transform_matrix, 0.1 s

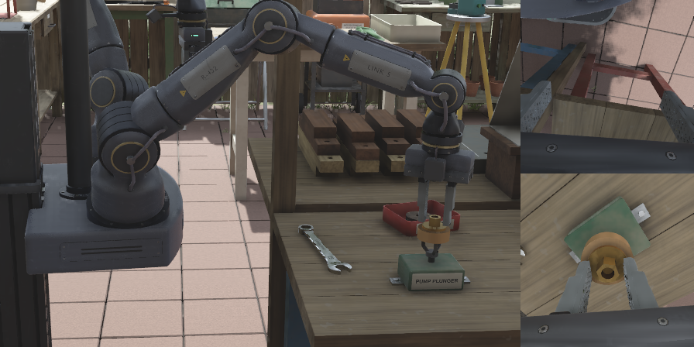R 583 -406 126, 0 0 -100, 82 -57 0, 32. L 227 191 264, 0 0 -100, 0 100 0, 110. Base. Camera -8 -1729 629, 19 94 -29, 98 -20 2
right matrix: 0.574 0.819 -0.002 0.583 0.819 -0.574 -0.003 -0.406 -0.004 0.000 -1.000 0.126; gripper: 0.032
left matrix: -1.000 0.000 -0.002 0.227 0.000 1.000 0.001 0.191 0.002 0.001 -1.000 0.264; gripper: 0.110
base: 0.000 0.000 0.000

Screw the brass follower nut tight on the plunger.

right matrix: 0.087 0.996 0.001 0.582 0.996 -0.087 0.005 -0.407 0.005 0.001 -1.000 0.126
left matrix: -1.000 0.000 -0.001 0.227 0.000 1.000 0.001 0.191 0.001 0.001 -1.000 0.264
